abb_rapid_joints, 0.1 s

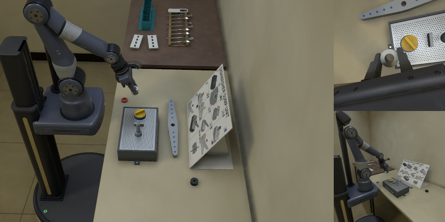R joints -4 -7 130 3 33 -5, 338 24 185, 40 5 -91, 11 -99 -1, 34. Torso joints 524. Base. Camera 482 -1328 1332, 0 73 -69, 100 1 2
MoveAbsJ [-3.6,-7.2,130.5,2.9,32.8,-4.9], vmax, fine, tool0;
g_MoveTo 34.5;
Set_torso [524.3];
Set_base [0.0,0.0,0.0];

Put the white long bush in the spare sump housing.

MoveAbsJ [7.7,-6.5,128.2,2.6,34.3,-4.4], vmax, fine, tool0;
g_MoveTo 0.0;
Set_base [0.1,0.1,0.0];
